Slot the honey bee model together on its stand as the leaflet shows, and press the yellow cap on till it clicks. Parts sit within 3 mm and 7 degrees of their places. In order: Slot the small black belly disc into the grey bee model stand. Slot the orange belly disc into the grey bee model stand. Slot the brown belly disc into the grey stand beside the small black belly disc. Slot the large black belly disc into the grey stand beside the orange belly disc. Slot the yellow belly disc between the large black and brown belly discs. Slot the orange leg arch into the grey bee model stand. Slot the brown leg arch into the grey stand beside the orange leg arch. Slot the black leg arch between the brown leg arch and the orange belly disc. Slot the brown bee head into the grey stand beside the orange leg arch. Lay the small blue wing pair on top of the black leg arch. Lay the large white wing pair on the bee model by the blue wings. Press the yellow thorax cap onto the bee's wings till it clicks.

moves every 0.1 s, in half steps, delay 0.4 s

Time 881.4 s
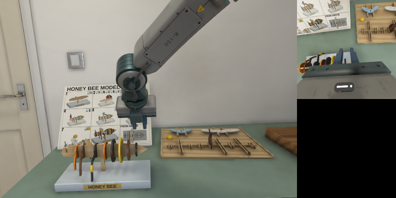C510 R492549400502578562600500496022e548456317

R604504541500502500500
R602504542500504500500
R602504542
R604506541500502500500
R603510539500502500500
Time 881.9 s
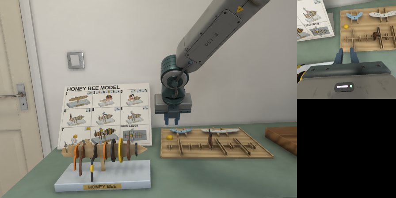C510 R520551410504578562600500494022e561455317

R594520536500502500500
R577532532500502500500
R550538520
R522536509
R507522502
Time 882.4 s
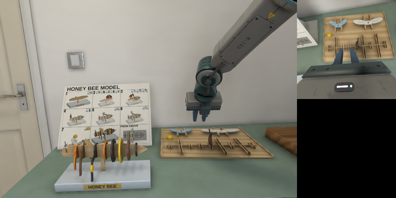C510 R547552421505579562600500492022e574458319

hold
hold
hold
hold
R500522500
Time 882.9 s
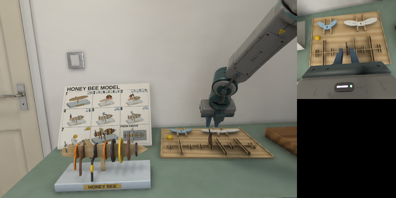C510 R559561426505579561600500491022e579463324

R500544500
R499566503499500498500e485528529
R498572501e486534533
R502562499
R502542499
